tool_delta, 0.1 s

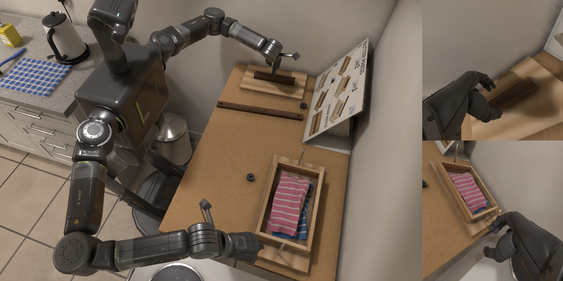R 35 894 239, 0 100 0, 99 0 16, 40, tips 15 19 124, 23 74 126, 6 74 125, -10 40 66, -22 39 60. L 244 966 1089, 0 100 0, -32 0 -95, 50, tips 15 -15 125, 23 -80 125, 6 -79 125, -10 -40 66, -21 -39 60. Base. Camera 1045, -5 81 58, 100 6 0

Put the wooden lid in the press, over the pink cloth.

R500500500500500500499t500500500i500500500m500500500r500500500l500499499 L501500509t500500500i500500500m500500500r500500500l500500500 B500500500
